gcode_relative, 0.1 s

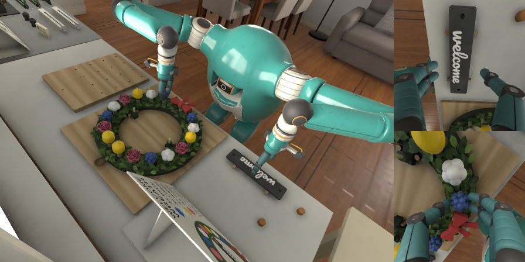R 374 -146 843, 0 0 -100, -85 -52 0, 31, tips 0 -24 145, 12 24 146, -12 24 147. L 339 319 844, -1 0 -100, 100 2 -1, 80, tips 0 49 146, 12 -48 147, -12 -48 147. Base. Camera 855 368 1413, -57 -37 -74, -68 71 16

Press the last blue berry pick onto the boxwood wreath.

T1 G91 G1 X0.0 Y0.0 Z0.0 A0.0 B0.0 C0.0 S15.8
T2 G91 G1 X0.0 Y0.0 Z0.0 A0.0 B0.0 C0.0 S80.0
